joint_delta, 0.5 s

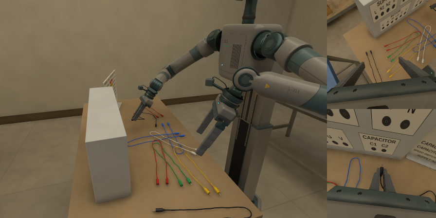R joints 41 41 -66 110 22 -75 64, 643 -217 98, 57 0 -82, 1 -100 0, 11. L joints 18 73 -17 128 72 -75 13, 512 394 277, 38 -22 -90, -48 -87 0, 128. Torso joints 906. Base. Camera 826 902 646, -30 -87 -40, -95 32 1

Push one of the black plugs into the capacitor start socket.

R531451502364519565450489 L498502501501500502500500 B500500500
